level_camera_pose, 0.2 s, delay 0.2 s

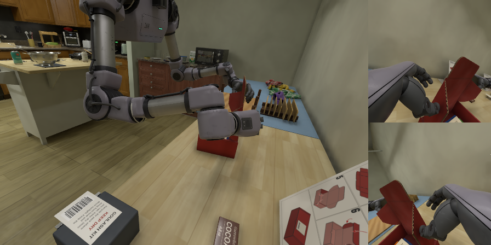R 218 228 528, 18 45 87, 97 -23 -8, 48, tips 15 16 124, 23 78 125, 5 78 125, -14 78 122, -35 78 110. L 306 229 821, -34 45 -82, -85 22 48, 47, tips 15 -16 124, 23 -78 125, 5 -78 125, -14 -78 121, -35 -79 109. Base. Camera 1241, 3 44 90, 100 -7 0
R555557382518545587597477492048t500500500i500500500m500500500r500500500l500500500 L576557455466545418415522548047t500500500i500500500m500500500r500500500l500500500 B500500500

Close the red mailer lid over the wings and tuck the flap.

R549559393523546585593465494048m500501500 L566559449472546416419535547046
